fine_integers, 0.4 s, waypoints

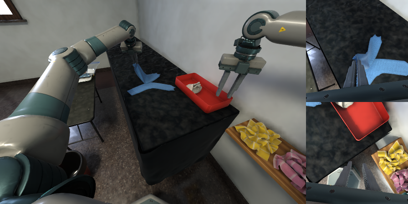R 629 -108 227, 0 0 -100, 5 -100 0, 36. L 847 478 207, 47 16 -87, 33 -94 0, 4. Base. Head 23 41. Camera 134 34 533, 69 29 -66, 39 -92 0
62924,-10778,22692,31382,730,25,3553,84655,47805,20699,-29133,-4970,-7751,424,0,0,0,3992,7198

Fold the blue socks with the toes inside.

62926,-10791,22692,31384,731,26,3553,85177,42950,28984,-29034,-2367,-8327,623,1,6,-4,3961,7202
